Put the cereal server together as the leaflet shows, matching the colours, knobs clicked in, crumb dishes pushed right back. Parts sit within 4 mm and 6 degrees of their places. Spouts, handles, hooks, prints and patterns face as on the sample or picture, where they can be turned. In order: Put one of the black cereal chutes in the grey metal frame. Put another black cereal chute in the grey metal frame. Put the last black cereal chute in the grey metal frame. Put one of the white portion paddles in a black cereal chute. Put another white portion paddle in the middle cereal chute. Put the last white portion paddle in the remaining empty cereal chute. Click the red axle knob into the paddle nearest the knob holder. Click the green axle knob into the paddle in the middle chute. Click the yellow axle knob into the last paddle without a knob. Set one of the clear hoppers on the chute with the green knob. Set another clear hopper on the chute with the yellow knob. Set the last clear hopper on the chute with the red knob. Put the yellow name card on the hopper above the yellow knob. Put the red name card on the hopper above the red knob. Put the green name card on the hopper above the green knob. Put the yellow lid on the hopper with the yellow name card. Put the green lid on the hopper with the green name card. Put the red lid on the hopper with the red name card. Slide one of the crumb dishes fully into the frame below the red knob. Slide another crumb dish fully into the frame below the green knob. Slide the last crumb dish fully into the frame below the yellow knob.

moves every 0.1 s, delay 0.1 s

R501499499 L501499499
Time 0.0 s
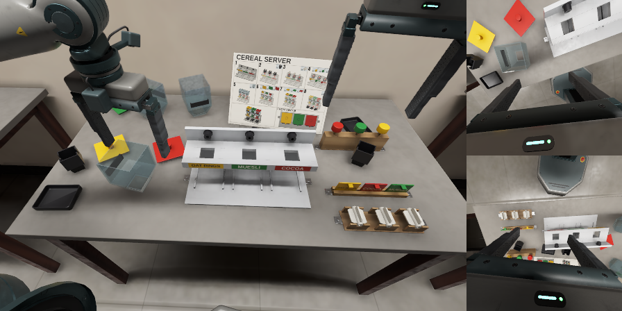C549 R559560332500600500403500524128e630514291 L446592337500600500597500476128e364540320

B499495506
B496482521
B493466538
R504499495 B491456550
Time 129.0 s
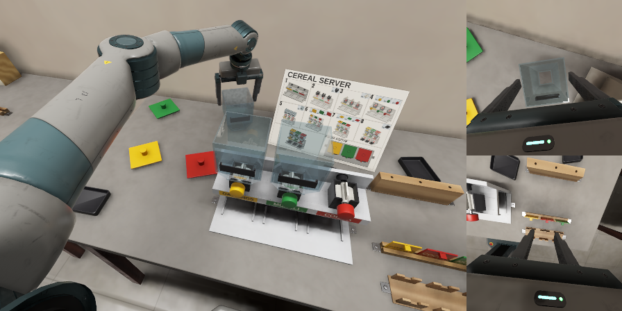C549 R626597297500600500597500477052e665549225 L503629435496597525598500519128e448554355

hold
hold
L499499499500500500460
L499499499500500500460
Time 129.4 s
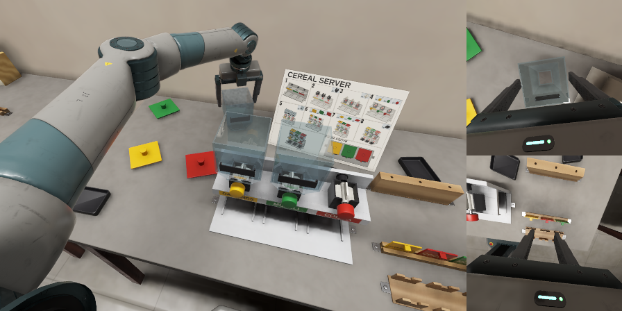C549 R626597297500600500597500477052e666549225 L503630435496597525598500519127e448554355

L499499499500500500460
L499499499500500500490
L499497499500500500490
L500488497500501500490
L503476493
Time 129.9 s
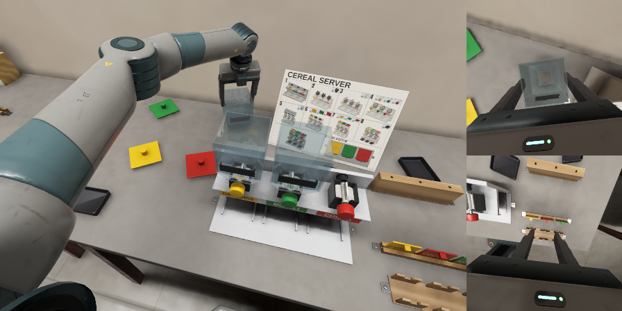C549 R626597297500600500597500477052e665549225 L503629435495597525598500519105e449553355

L512462481500503500500
L521453467500504500500
L529447456500505500500
L532444450500506500500
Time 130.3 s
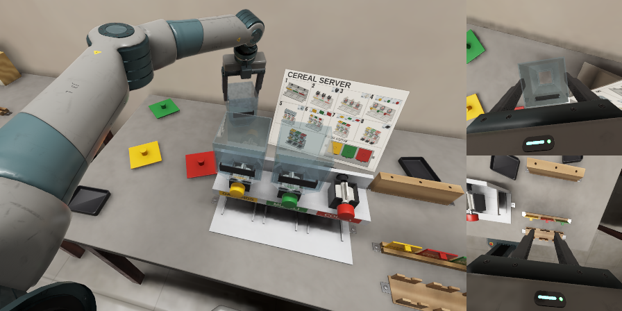C549 R626597297500600500597500477052e666549225 L509617427496597526599500515105e445545355

L534442448499506500500
L535442447499506499500
L535442447499506499500
L535442447499506500500
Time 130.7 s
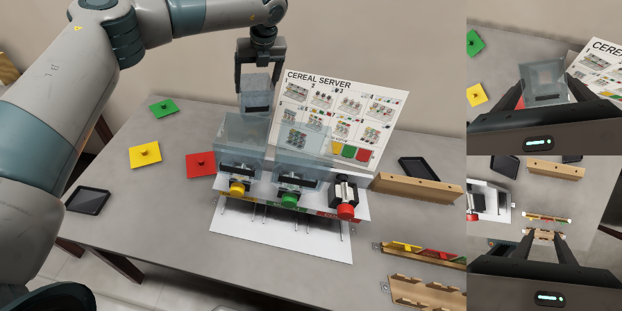C549 R626597297500600500597500477052e665549225 L520598411498597526600500508105e445534354

L535442447499507500500e519462491
L536442447499507500500e523464490
L536441447500507500500e524464488
L536441446500506500500e527465487
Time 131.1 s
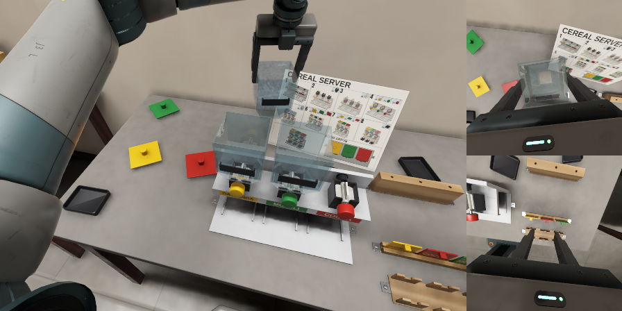C549 R626597297500600500597500477052e665549225 L532580394500597525600500501105e451522351

L535442447500506500500e529465485
L535443447500506500500
L535444446500507500500
L535445445500507500500
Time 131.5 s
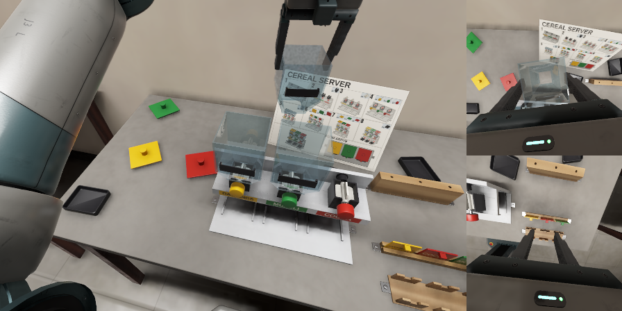C549 R625597297500600500597500477052e665549225 L542564380501597526600500495105e457513348

L533448441499506500500
L532453437500506500500
L530459432500507500500
L529466428500507500500
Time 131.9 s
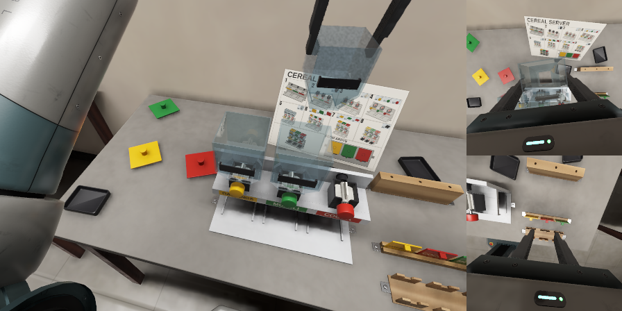C549 R625597297500600500597500477052e665549225 L553548361503597525599500488105e467502341

L527476424500507500500
L525488424500506500500
L521512431500505500500
L517536442499505500500e522507495
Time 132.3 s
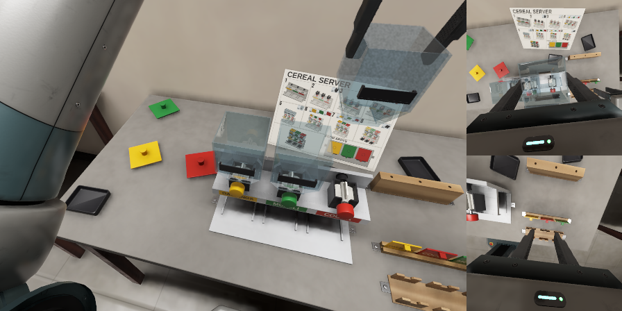C549 R625597297500600500597500477052e665549226 L563541338505597526598501480105e476495333

L511559461
L505572478
L501577490
L499573495
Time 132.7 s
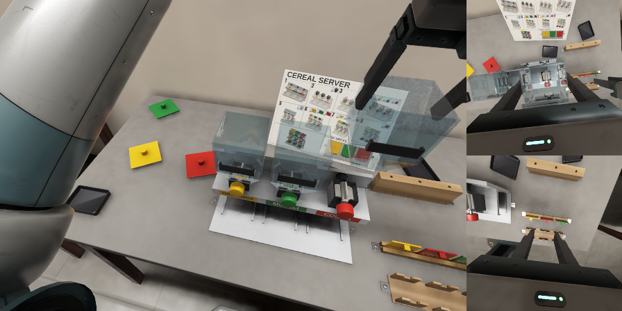C549 R625597298500600500597500477052e665549226 L567559326505597525597501477105e482499334

L498559497
L498543497
L498525498
hold
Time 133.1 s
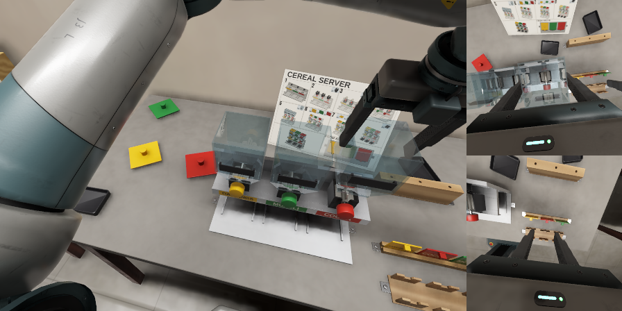C549 R625597297500600500597500477052e665549225 L567579325505597525597500477105e484511339

hold
hold
hold
L498504499501500499500
L498510499
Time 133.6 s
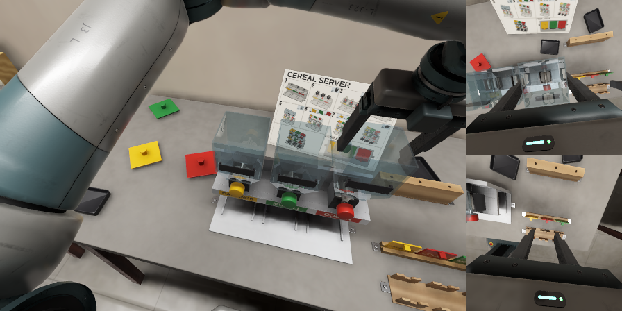C549 R625597297500600500597500477052e665549226 L567581325505597524597501477105e484511339

L498512499
L498511500501501499500
L498510499
L498509499
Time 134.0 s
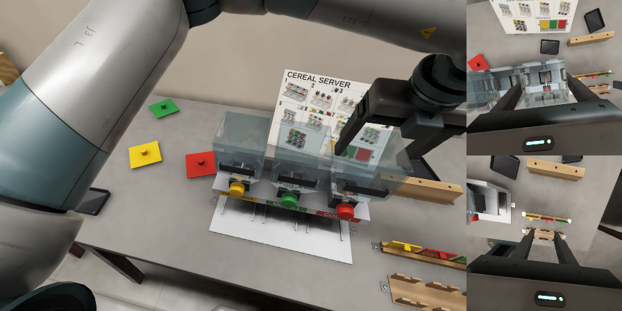C549 R625597297500600500597500477052e665549225 L567585325506596525597500476105e483513340

hold
hold
hold
L499499499500500500500
hold
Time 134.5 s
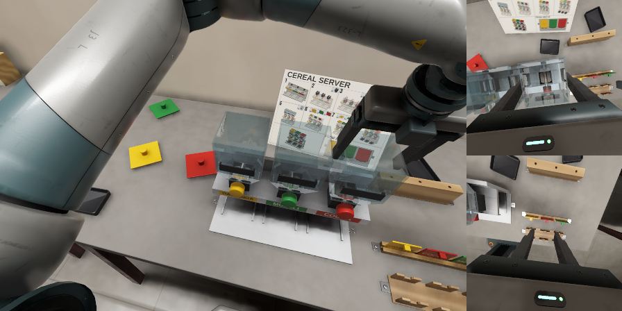C549 R625597297500600500597500477052e665549226 L566586325506596526597500476105e484514340

hold
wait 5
L499499499500500500510
hold
hold
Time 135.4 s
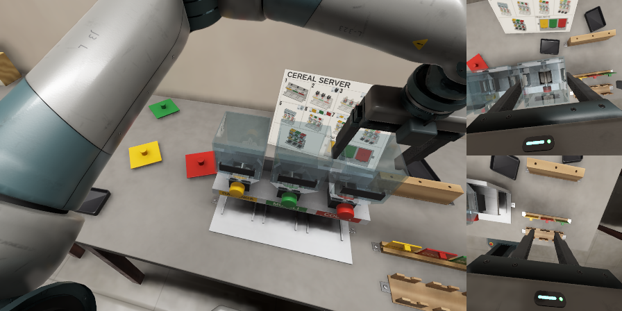C549 R625597297500600500597500477052e665549226 L566586325506596526597500476115e484514340

hold
hold
R496506500 L498493498
R492516500501500500500 L497483495
R485532501 L496471492
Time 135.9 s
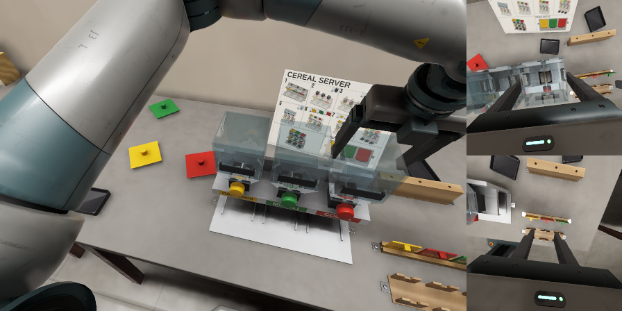C549 R625599298500600500597500477052e665550226 L566585324506596525597500476115e484513340

R479547502502500499500 L495462489
R473559503 L482460490
R470566503503500499483 L463464495498500500500
R470567503503500500500 L443471500497500500500
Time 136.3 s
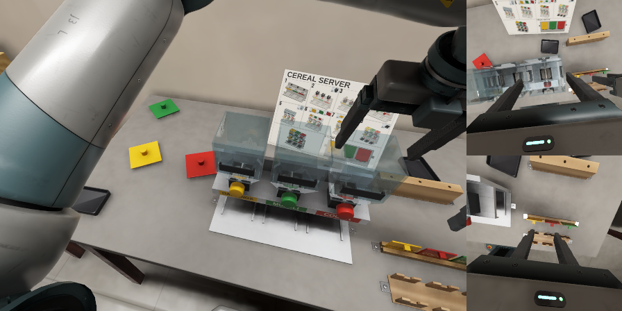C549 R617616299501600502597500477035e665555229 L562573322506597525597500476115e479507339

R470564502503500500500 L429477504496499501500
R475554501503500500500e497519512 L422482505495499501500
R483542500 L419486506495500502500e425499514
R491527500 L418491507495500502500e421503512
